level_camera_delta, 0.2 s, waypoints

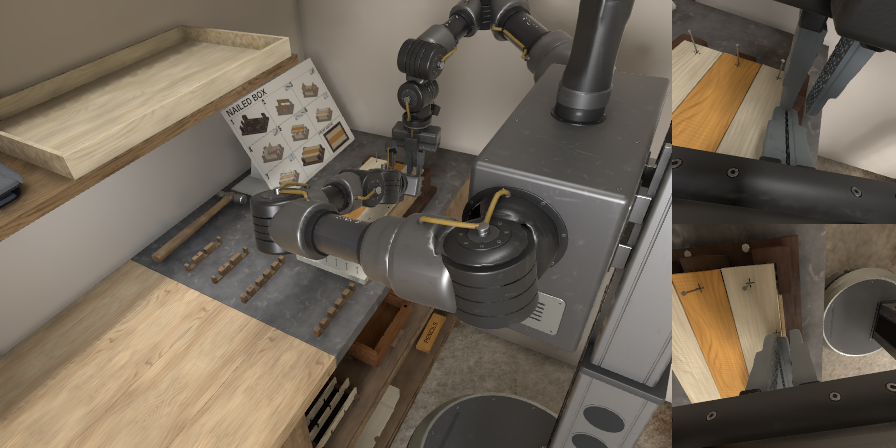R 145 665 1043, -2 100 1, 91 2 -41, 14. L 129 689 1033, 37 48 80, 91 0 -42, 1. Base. Camera 1589, -5 62 78, 100 9 0

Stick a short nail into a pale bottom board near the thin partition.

R500498500499500498499 L498502503500499500499 B500500500
